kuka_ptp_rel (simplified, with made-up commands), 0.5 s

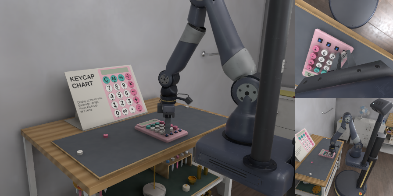R joints -14 35 117 0 28 149, 369 77 58, 0 0 -100, -71 70 0, 20. Torso joints 520. Base. Camera -334 840 474, 71 -65 -26, -67 -74 1

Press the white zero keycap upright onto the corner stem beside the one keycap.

PTP_REL {A1 -0.10, A2 3.39, A3 -0.09, A4 -0.04, A5 -3.29, A6 0.14}
GRIP(0.1)
